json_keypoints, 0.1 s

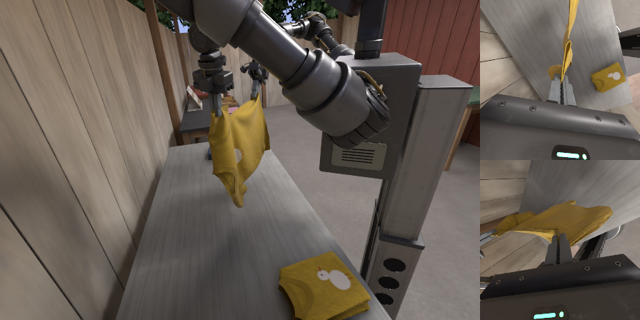R 446 -162 488, 0 57 -82, 0 -82 -57, 3. L 446 157 505, 10 -13 -99, -99 10 -11, 3. Base. Camera 81 746 680, 41 -79 -45, -91 -41 -9
{"right": {"points": [446.0, -230.9, 586.1, 445.8, -152.9, 494.2, 445.8, -171.4, 481.2]}, "left": {"points": [434.2, 172.5, 623.4, 434.6, 158.4, 503.7, 456.9, 156.1, 506.2]}, "base": [0.0, 0.0, 0.000]}

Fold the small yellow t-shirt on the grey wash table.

{"right": {"points": [442.5, -234.2, 580.0, 442.4, -154.8, 489.4, 442.4, -171.2, 477.4]}, "left": {"points": [430.6, 162.4, 633.2, 431.6, 156.4, 512.9, 451.8, 154.0, 514.9]}}
